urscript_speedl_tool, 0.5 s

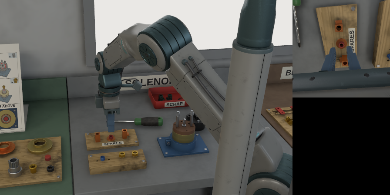R -99 669 1061, 0 100 0, 21 0 -98, 23. Base. Camera 730, 1 47 88, 100 -3 0

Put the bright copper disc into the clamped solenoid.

speedl(in_tool([0.001, 0.001, 0.034, 0.00, 0.00, 0.00]), a=5)
rq_move(202)
set_base([0.000, 0.000, 0.000])
